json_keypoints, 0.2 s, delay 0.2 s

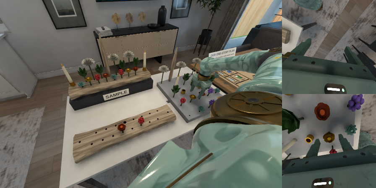R 242 -698 94, 0 0 -100, -94 35 0, 62. L 326 424 309, 0 0 -100, 0 100 0, 110. Base. Head -43 44. Camera 105 -56 608, 52 -49 -70, -68 -73 0
{"right": {"points": [242.3, -698.4, 214.1, 280.4, -712.2, 94.0, 203.8, -683.9, 94.2]}, "left": {"points": [326.1, 424.0, 429.1, 325.8, 488.8, 309.0, 325.9, 358.8, 309.2]}, "base": [0.0, 0.0, 0.000], "head": [-0.753, 0.773]}

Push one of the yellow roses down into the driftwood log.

{"right": {"points": [245.9, -692.3, 192.2, 283.9, -706.1, 72.0, 207.4, -677.5, 72.3]}, "left": {"points": [326.4, 424.0, 429.0, 326.0, 488.8, 308.9, 326.1, 358.8, 309.1]}, "head": [-0.752, 0.773]}
